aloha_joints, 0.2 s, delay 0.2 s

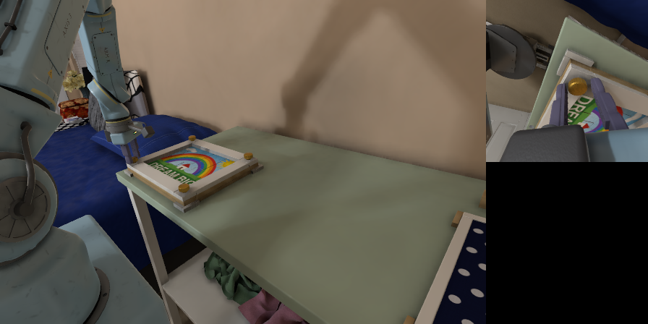R joints -33 40 26 113 -40 40 -58, 347 372 53, 0 0 -100, 80 60 0, 31. Torso joints 473. Base. Camera 106 -381 341, 60 67 -42, 71 -70 -10
[-0.581, 0.692, 0.452, 1.970, -0.696, 0.692, -1.012, 0.43, 0.473, 0.000, 0.000, 0.000]

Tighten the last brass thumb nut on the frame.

[-0.426, 0.749, 0.645, 1.962, -0.924, 0.784, -1.790, 0.43, 0.473, 0.000, 0.000, 0.000]
